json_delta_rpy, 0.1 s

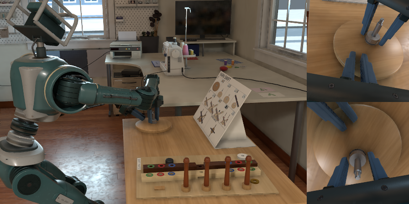R 557 -42 43, 1 -2 -100, 98 19 0, 41. L 538 34 35, 51 -70 -51, -80 -59 1, 12. Base. Camera -391 -1362 625, 56 78 -29, 81 -59 -1

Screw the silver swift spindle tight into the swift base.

{"right": {"rotation": {"roll": -0.2, "pitch": 0.1, "yaw": 11.2}}}
